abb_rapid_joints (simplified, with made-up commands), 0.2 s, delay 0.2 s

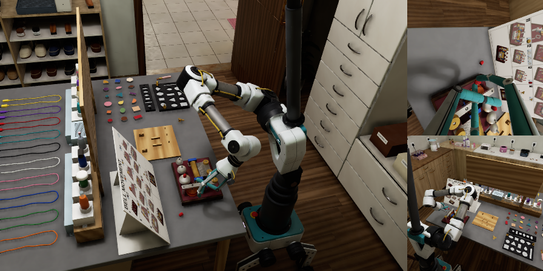R joints 129 4 -94 117 -99 91 -23, 463 115 83, 56 -1 -83, 61 -68 41, 39, tips 0 54 155, 10 4 199, -12 5 199. Torso joints 177. Base. Camera 758 982 1228, -23 -71 -67, -96 26 6
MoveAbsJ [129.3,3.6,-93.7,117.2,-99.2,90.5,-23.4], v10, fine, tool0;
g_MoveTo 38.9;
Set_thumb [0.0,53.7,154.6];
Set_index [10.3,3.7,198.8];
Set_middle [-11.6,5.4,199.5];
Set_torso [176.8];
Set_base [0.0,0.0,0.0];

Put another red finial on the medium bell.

MoveAbsJ [121.2,34.5,-84.9,127.0,-95.6,77.6,-15.5], v800, fine, tool0;
g_MoveTo 24.1;
Set_thumb [0.0,52.9,154.8];
Set_index [3.4,2.3,196.7];
Set_middle [-3.6,3.8,197.3];
Set_base [0.0,0.2,0.0];
